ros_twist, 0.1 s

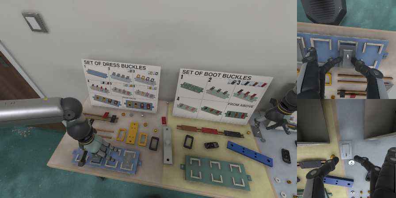R 482 -626 59, 0 0 -100, -23 -97 0, 38, tips 0 -29 145, 23 101 130, 0 27 147, -23 103 129. L 397 223 50, 1 1 -100, 20 98 1, 23, tips 0 21 145, 23 -84 143, 0 -20 147, -23 -84 143. Base. Head -3 49. Camera 134 -6 715, 66 -3 -75, -5 -100 0

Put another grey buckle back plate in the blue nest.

right_twist: {linear: {x: 0.000, y: 0.000, z: 0.000}, angular: {x: 0.00, y: 0.00, z: 0.00}}
right_gripper: {position: 0.038}
right_thumb: {thumb_x: 0.000, thumb_y: 0.000, thumb_z: 0.000}
right_index: {index_x: 0.000, index_y: 0.000, index_z: 0.000}
right_middle: {middle_x: 0.000, middle_y: 0.000, middle_z: 0.000}
right_ring: {ring_x: 0.000, ring_y: 0.000, ring_z: 0.000}
left_twist: {linear: {x: 0.000, y: 0.000, z: 0.000}, angular: {x: 0.00, y: 0.00, z: 0.00}}
left_gripper: {position: 0.008}
left_thumb: {thumb_x: 0.000, thumb_y: 0.000, thumb_z: 0.000}
left_index: {index_x: 0.000, index_y: 0.000, index_z: 0.000}
left_middle: {middle_x: 0.000, middle_y: 0.000, middle_z: 0.000}
left_ring: {ring_x: 0.000, ring_y: 0.000, ring_z: 0.000}
cmd_vel: {linear: {x: 0.000, y: 0.000}, angular: {z: 0.00}}
head: {pan: 0.00, tilt: 0.00}
